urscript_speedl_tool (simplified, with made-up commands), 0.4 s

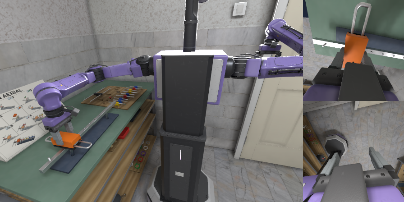R 685 249 896, 0 100 0, 96 0 -28, 94. L -406 416 501, 0 100 -1, 26 1 97, 53. Base. Camera 1315, -2 45 89, 100 5 0

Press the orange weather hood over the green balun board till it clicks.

right: speedl(in_tool([0.000, 0.000, 0.000, 0.00, 0.00, 0.00]), a=5)
right: rq_move(0)
left: speedl(in_tool([0.000, 0.000, 0.023, 0.00, 0.00, 0.00]), a=5)
left: rq_move(138)
set_base([0.000, 0.000, 0.000])
